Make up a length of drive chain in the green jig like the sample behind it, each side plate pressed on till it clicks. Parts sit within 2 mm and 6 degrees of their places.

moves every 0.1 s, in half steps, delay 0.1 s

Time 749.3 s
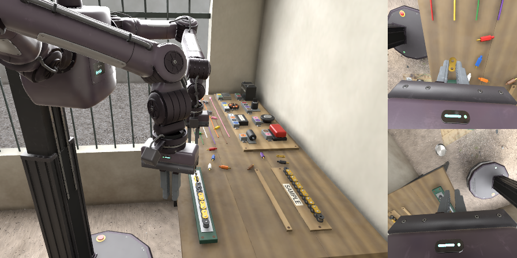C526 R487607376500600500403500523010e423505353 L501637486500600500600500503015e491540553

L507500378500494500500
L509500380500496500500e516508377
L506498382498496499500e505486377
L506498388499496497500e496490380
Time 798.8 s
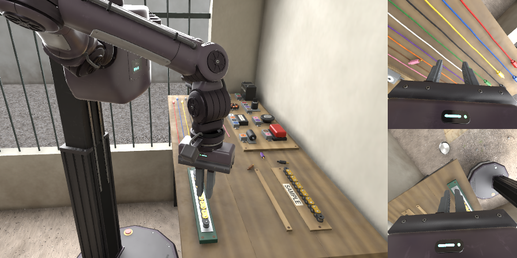C526 R506607378500600500405500533010e441504361 L503637607500600499429500570043e436538609

L499498622502454501500e523506506
L498498620502454501500
L498498618502454501500
L498500613502456501500
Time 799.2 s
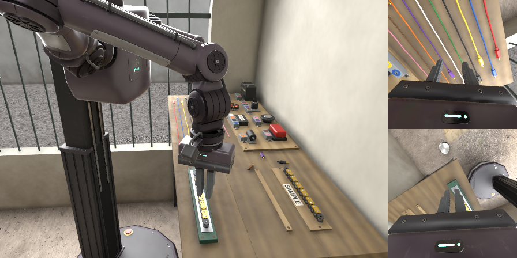C526 R506607378500600500405500533010e441505361 L503637638500600500407500537043e443539610

L499502603501460498500
L498506588501464498500
L498508575502470501500
L498514556502476501500
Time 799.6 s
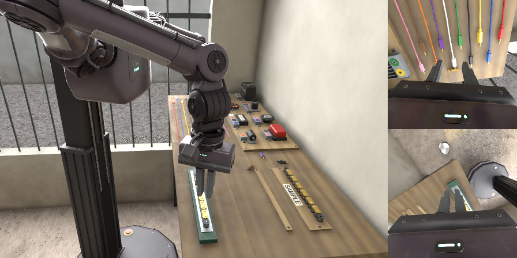C526 R506607378500600500405500533010e441505361 L503638657500600499401500511043e453539611

L497518539502482501500
L496516524503488499500
L497512509503494499500
L497506501
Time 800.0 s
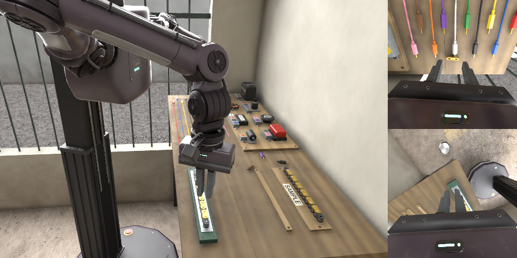C526 R506607378500600500405500533010e441505361 L503642667500600500400500496043e464541611

L498502499500498500500
hold
hold
hold
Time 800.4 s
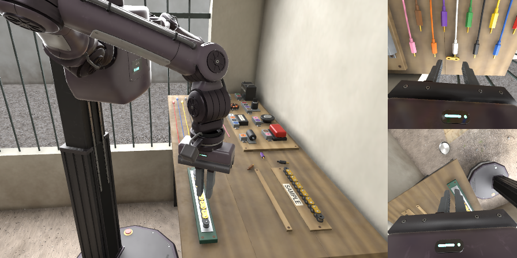C526 R506607378500600500405500533010e441505361 L503643667500600500400500494043e465541611

L497496497
L497502497
L496514499
L498524499500502500500
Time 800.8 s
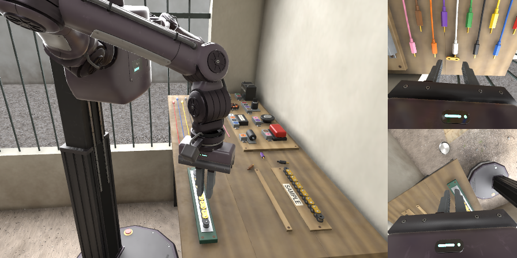C526 R506607378500600500405500533010e441505361 L503643667500600500400500494043e465541611

L498528499
L497524497
L497518497
L496510499
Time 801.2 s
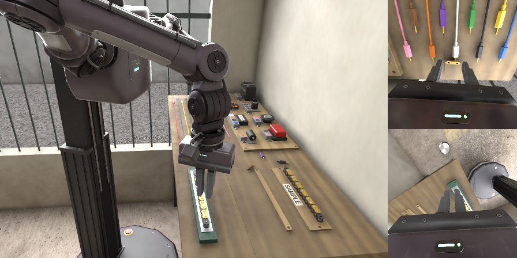C526 R506607378500600500405500533010e441505361 L503650667500600500400500495043e469542610

hold
hold
L499498497500500500488
hold
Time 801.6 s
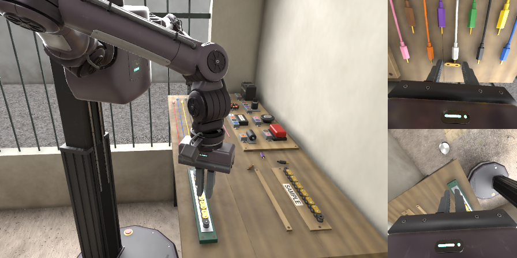C526 R506607378500600500405500533010e441505361 L502651667500600500400500495043e469542610

L498498499
hold
hold
hold
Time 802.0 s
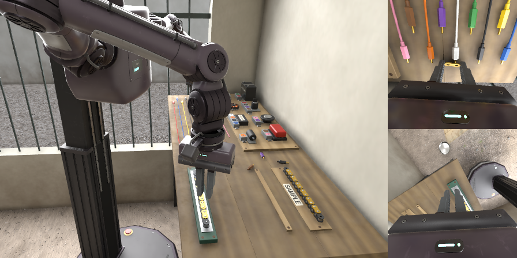C526 R506607378500600500405500533010e441505361 L503651667499600500400499495034e469542610

hold
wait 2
Le500492500
L497496495
hold
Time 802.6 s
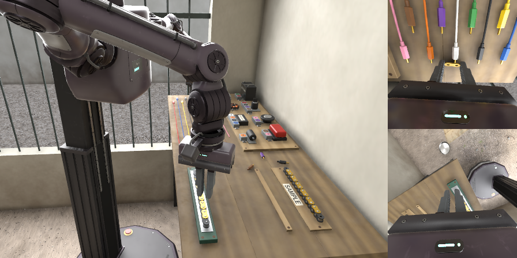C526 R506607378500600500405500533010e441505361 L503651667499600500400499495034e469542610

L497496495501500498500
hold
hold
L499476497
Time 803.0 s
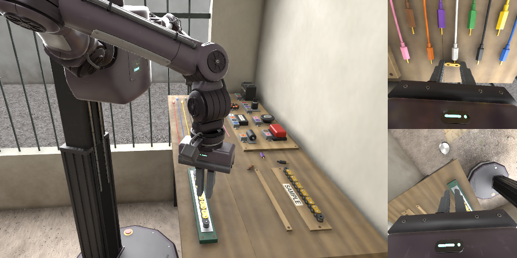C526 R506607378500600500405500533010e441505361 L502651667500600500400500495034e468541610

L498452493500504500500
L501438466500516500500e447480507
L506434437500532500500
L514450410500542500500
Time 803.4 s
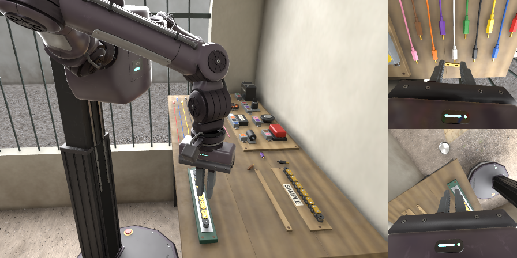C526 R506607378500600500405500533010e441505361 L503641662500600500400500504034e461539611

L521474389500544500500
L523490381500546500500
L523498381500544500500
L521500381497544501500
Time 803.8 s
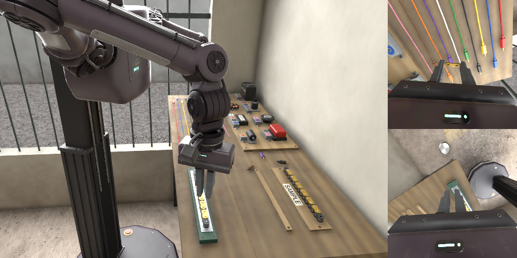C526 R506607378500600500405500533010e441504361 L508636638500600501407500538034e447535611

L519500380497544501500e497504501
L519500380498544499500
L520498378498544499500
L520498378500546500500
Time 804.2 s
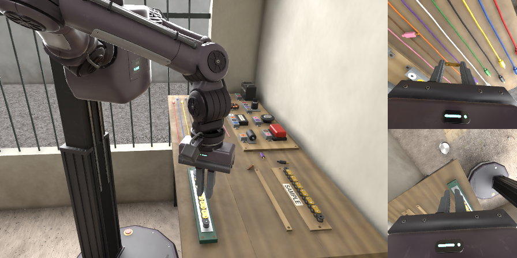C526 R506607378500600500405500533010e441504361 L514636612500600500425500566034e446535611

L521498381500544500500
L521498381498544499500
L521498381498544499500
L520500384500544500500
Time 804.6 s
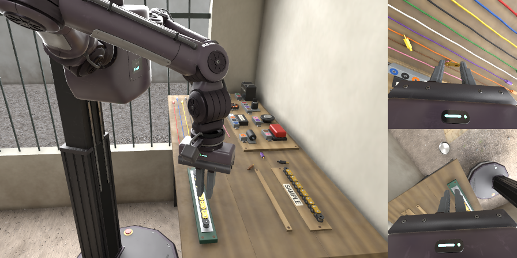C526 R506607378500600500405500533010e441504361 L519636585500600500452500588034e455535611

L521500382500544500500
L519498380498544499500
L521498381498544499500
L521498382500544500500
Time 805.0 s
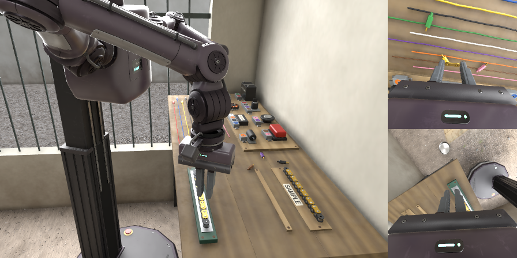C526 R506607378500600500405500533010e441504361 L525636556500600500489500599034e479540607

L521498382500544500500e611516445
L521498382500544500500e608512435
L521498382500544500500e604510423
L519498382500544500500
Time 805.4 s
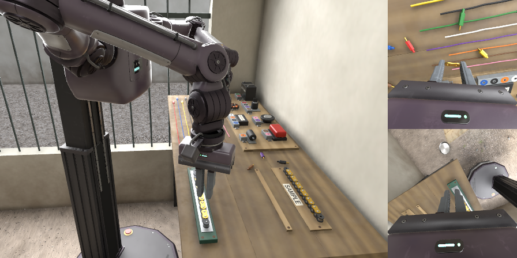C526 R506607378500600500405500533010e441504361 L530636533500600500519500598034e498542598

L520500384498544499500e587498405
L517506392498542499500e575490403
L515510404500538500500
L512522422500532500500
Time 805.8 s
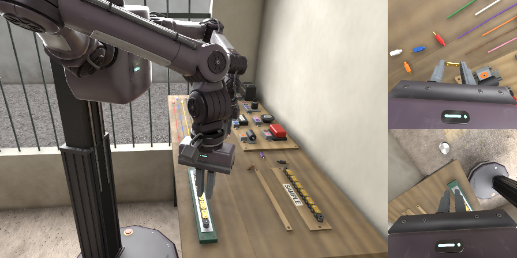C526 R506607378500600500405500533010e441504361 L535637508500600500550500587034e517542577

L510534440498528499500
L506540464498522499500
L501540484500516500500
L500530494500510500500
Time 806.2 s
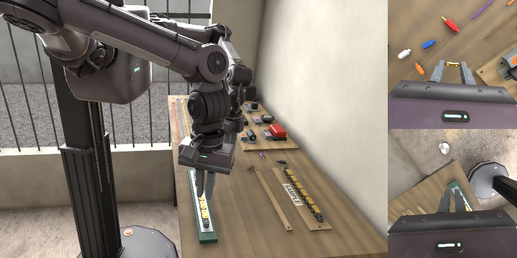C526 R506607378500600500405500533010e441505361 L537646496500600501567500574034e524547562

L500518500498506499500
L499506502
hold
hold
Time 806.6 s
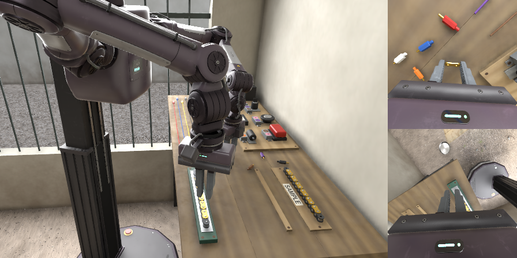C526 R506607378500600500405500533010e441505361 L537648495500600500569500573034e524548561

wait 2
L498500506
hold
L499500504
hold
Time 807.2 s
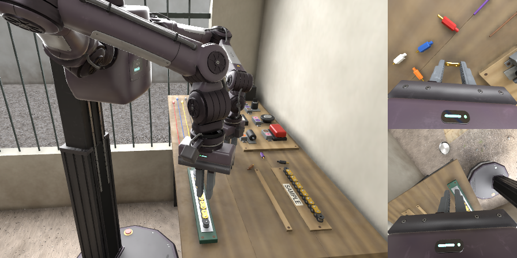C526 R506607378500600500405500533010e441505361 L537648496500600500569500573034e524548562

hold
L497506501500502500500
L499510502
L499510502
L499508502
